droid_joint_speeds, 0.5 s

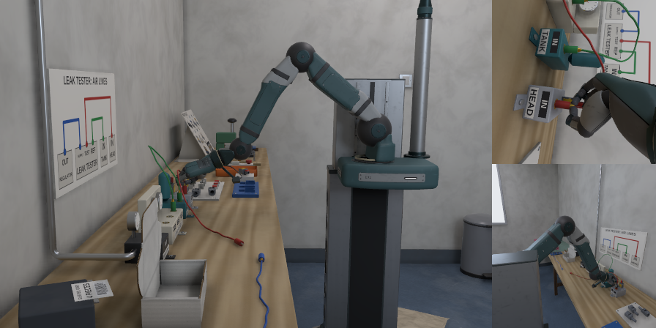R joints 83 40 112 -39 -56, 113 -639 80, -43 -65 -63, 74 -65 16, 0, tips 16 37 106, 20 53 106, 6 45 63. Torso joints 586. Base. Camera 1791 -275 414, -98 -9 -15, -9 100 0

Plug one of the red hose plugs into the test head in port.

[-0.01, -0.10, 0.03, 0.07, 0.00, 1.00, 0.000, 0.000, 0.000, 0.000, 0.000, 0.000, 0.000, 0.000, 0.000, 0.000, 0.000, 0.000, 0.000]
